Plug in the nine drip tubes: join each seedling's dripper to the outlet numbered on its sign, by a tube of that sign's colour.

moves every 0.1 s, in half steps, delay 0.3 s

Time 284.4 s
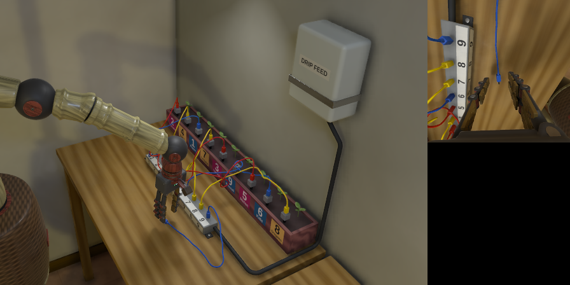C534 R469771545490599510430500429045e384654522

hold
hold
hold
R499500498502498499474
hold
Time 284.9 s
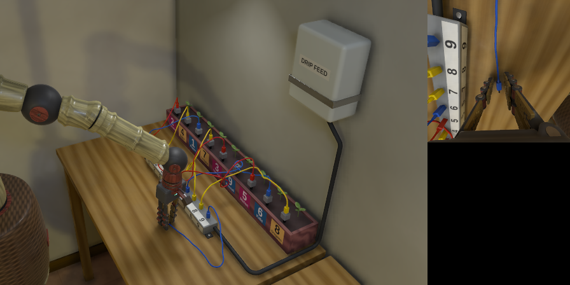C534 R469779545490599510429500429026e386658523

Re547448509
hold
Re547448509
Re547448509
Re547448509
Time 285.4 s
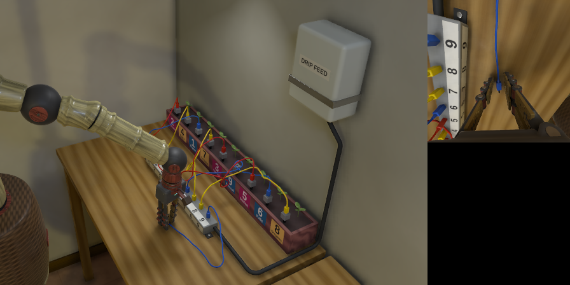C534 R469779545491599510430500429025e386658523

Re547448509
Re547448509
Re547448509
Re547448509
Re547448509
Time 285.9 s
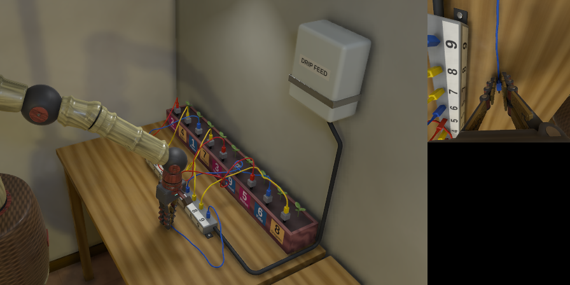C534 R469780545491599510430501429013e386658523

Re547448509
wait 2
R497492500
R497480500
R498454501
R500426503496500498500
R503396508487496490500
R506376518478490482500
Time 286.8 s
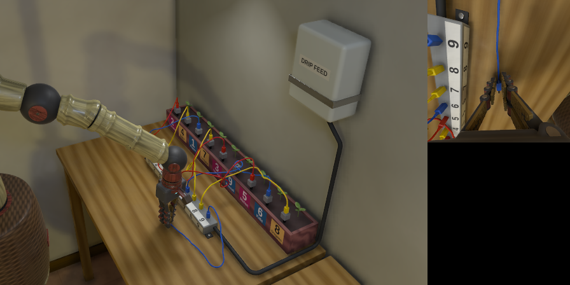C534 R469777545491599510430501429012e386657522

R512370531468486466500
R519376544459480454500
R528390555457476445500
R542402566460474440500
R554422575468472436500
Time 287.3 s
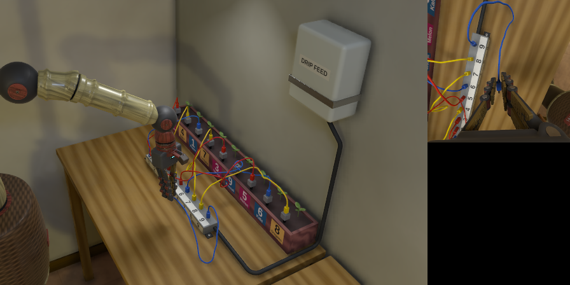C534 R471748550511599491436500423012e373643525

R563440580472468435500
R566458578476466437500
R567470572481464441500
R569478562486462447500
R572482553490462452500
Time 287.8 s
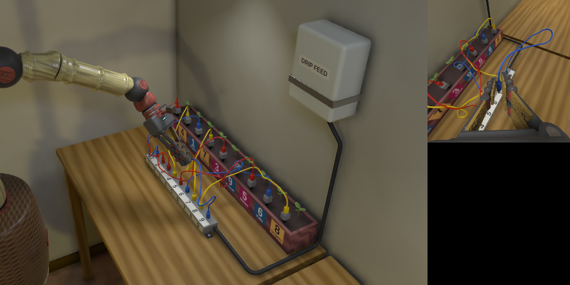C534 R484727568565571471458502409012e360636533

R576490542493462455500
R580500537492462458500
R584516536493464465500
R588528538495468471500
R575548530497476480500
